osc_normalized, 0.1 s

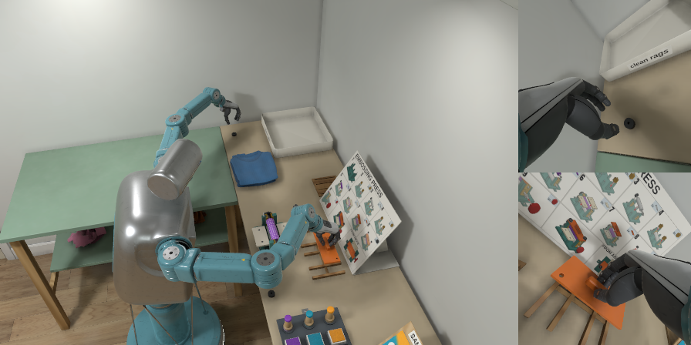R 676 -130 89, 0 0 -100, 100 -2 0, 9, tips 15 35 124, 23 59 125, 6 58 125. L 461 784 98, 0 0 -100, -87 -49 0, 39, tips 15 -20 125, 24 -74 126, 6 -74 126. Base. Camera 218 -1194 1423, 14 75 -65, 98 -21 -3

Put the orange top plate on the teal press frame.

[-0.108, 0.068, 0.059, 0.000, 0.000, 0.000, 1.00, 0.000, 0.000, 0.000, 0.000, 0.000, 0.000, 0.000, 0.000, 0.000, 0.000, 0.000, 0.000, 0.000, 0.000, 0.000, 0.17, 0.000, 0.000, 0.000, 0.000, 0.000, 0.000, 0.000, 0.000, 0.000, 0.000, 0.000, 0.000]
